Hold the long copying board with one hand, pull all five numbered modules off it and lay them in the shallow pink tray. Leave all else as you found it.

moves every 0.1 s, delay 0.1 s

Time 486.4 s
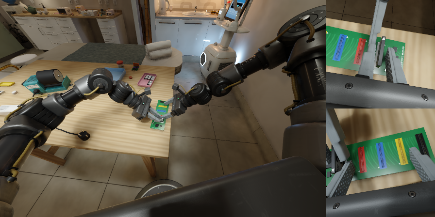C549 R500617347427567513517500599091e595526337 L495613330571569488483500401018e396576305

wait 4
L500501502500500500482
hold
hold
hold
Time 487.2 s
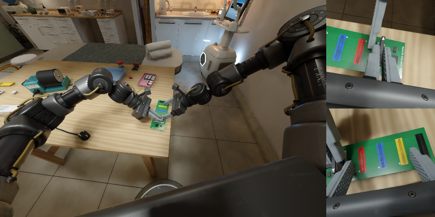C549 R500617347427567513517500599091e595526337 L495613330571570488483501401005e396576305

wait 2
L500499502
L500496502
L500492502
L499488502
L497480504500499499500
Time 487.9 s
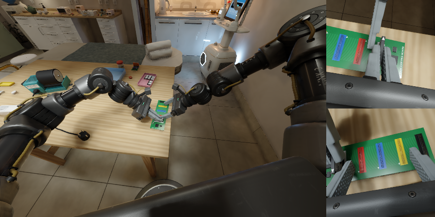C549 R499616347427567513517500599091e595525337 L495613330570570488483500401005e396575305

L493472510501497499500
L490477518501493501500
L490488530503487502500
L491498538504483503500
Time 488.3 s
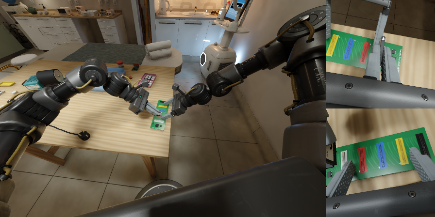C549 R500617347427567513517500599091e595526337 L493603333571570493488502401005e394569305

L491502541504481503500
L490503542504480503500
L490504542505479503500
L490504542505480503500
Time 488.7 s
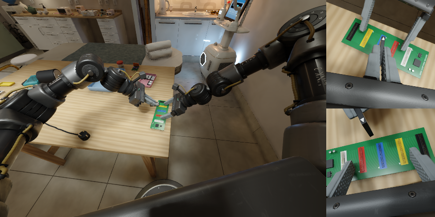C549 R500617347427567513517500599091e595526337 L489603348567573514513507401005e394567305

L490504542505480503500
L490503542505480504500
L489503541505480504500
L489503541505480503500
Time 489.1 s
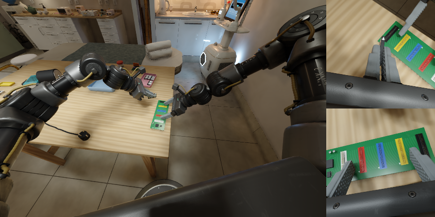C549 R500617347427567513517500599091e595526337 L484603365557574536539515409005e396566307

L488503541505480503500
L488503541505480503500
L488503541505480503500
L488503540505480503500
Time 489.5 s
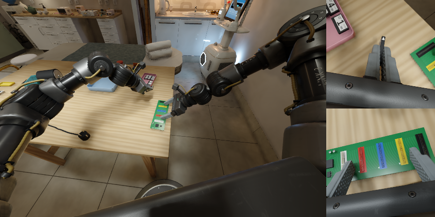C549 R500617347427567513517500599091e595526337 L479604380541573555561522424005e401565309

L488503539505480504500
L488503539505480504500
L488503540505480504500
L488503539505480503500
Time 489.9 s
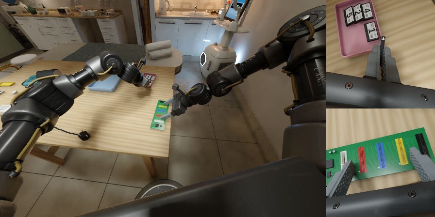C549 R500617347427567513517500599091e595526337 L474604396521570568578530446005e410563313

L488504539505480503500
L489507535504482503500
L491515527503486503500
L494522517502491502500
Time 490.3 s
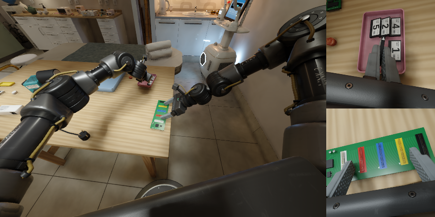C549 R500617347427567513517500599091e595526337 L469605410499566575589536470005e423561316

L497526508
L499521504501499500500
L501514501
hold
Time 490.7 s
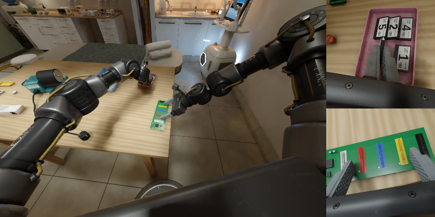C549 R500617347427567513517500599091e595526337 L467613414491564576590538478005e429565316

hold
L500502502
hold
hold
hold
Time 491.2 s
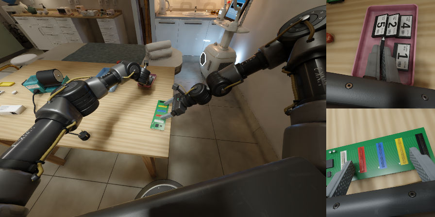C549 R500617347427567513517500599091e595526337 L467614414491564576590538478005e428565316

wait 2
L500503502499500500513
hold
L500502502
L500501502500500500500
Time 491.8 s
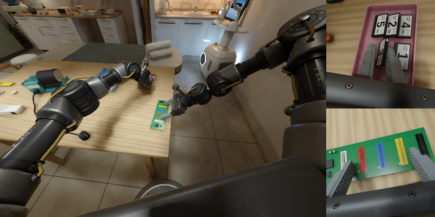C549 R500617347427567513517500599091e595526337 L467614414491565576590538478018e429565316

R503511500 L501500502
R503504500 L503497501
R502495501 L506491500
R501484500 L507484499
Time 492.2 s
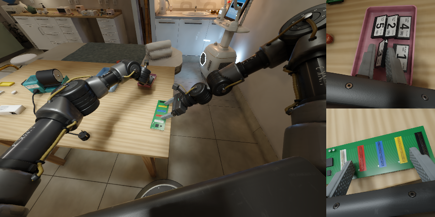C549 R500616346428569512517500599091e595524336 L468613414491565576590538478018e429565315

R504472499 L506476496500501500500
R513465496 L503468490500505500500
R520462495 L500463485500509500500
R523462495 L498464481500511500500
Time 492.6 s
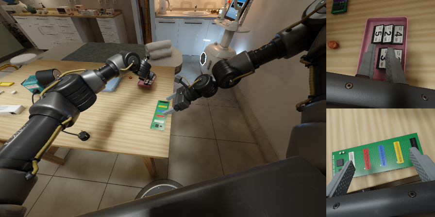C549 R504605345429569512517500599091e598516331 L470602411495564576589538474018e428560316

R522467496 L498469480500512500500
R517474497 L498476484500510500500e477495496
R511483498 L498485489500507500500e485498497
R505492499e508498493 L499494496e494498499
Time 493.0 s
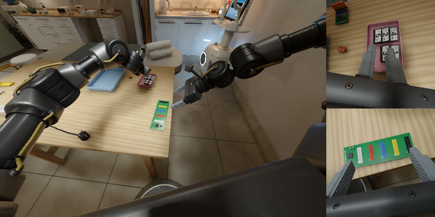C549 R512592344429569512517500599091e609507321 L470590404506564577584538462018e417555314

hold
hold
hold
hold
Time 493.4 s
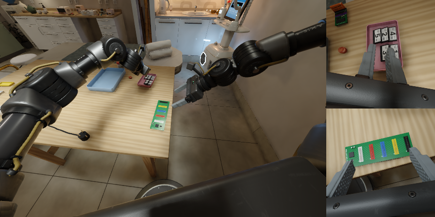C549 R513591344429570512517500599091e611506319 L470590404507564576584538460018e415554314

hold
L500499499
L500498498
L499498498
L499499498
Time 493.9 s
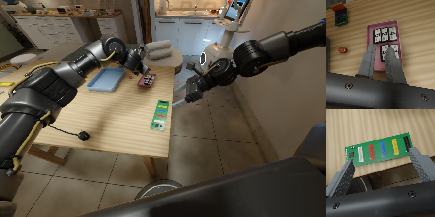C549 R513591344429570512517500599091e611506319 L470589403507564576584538460018e415554314

hold
hold
hold
hold
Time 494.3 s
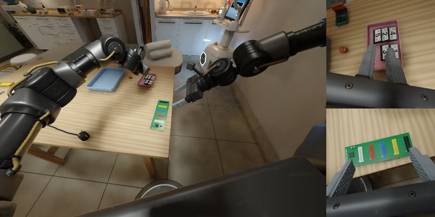C549 R513591344429570512517500599091e611506319 L470589403507564576584538460018e415554314

hold
hold
hold
hold
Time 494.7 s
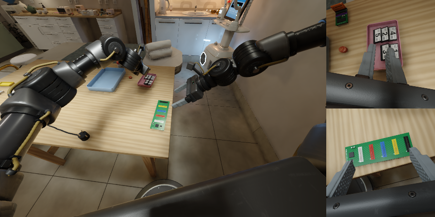C549 R513591344429570512517500599091e611506319 L470589403507564576584538460018e415554314

hold
hold
hold
hold
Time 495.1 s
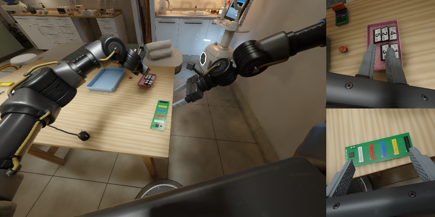C549 R513591344429570512517500599091e611506319 L470589403507564576584538460018e415554314

done
